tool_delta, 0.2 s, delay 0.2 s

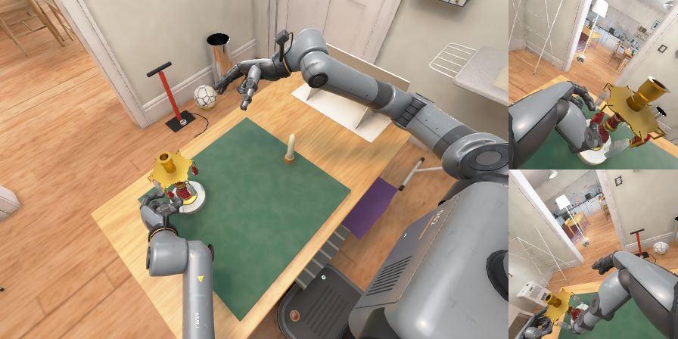R -73 426 501, -63 50 -59, -61 16 78, 96, tips 17 -13 122, 29 105 124, 6 106 125, -13 40 66. L -260 612 300, 22 51 84, 97 -16 -16, 11, tips 17 -27 107, 26 -65 109, 6 -44 75, -13 -40 67. Camera 762, -3 84 54, 100 3 0

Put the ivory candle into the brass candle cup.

R492497498502496499491t500512502i499494501m500495500r500500500 L501500492500500500501t500500500i499501500m500500500r500500500
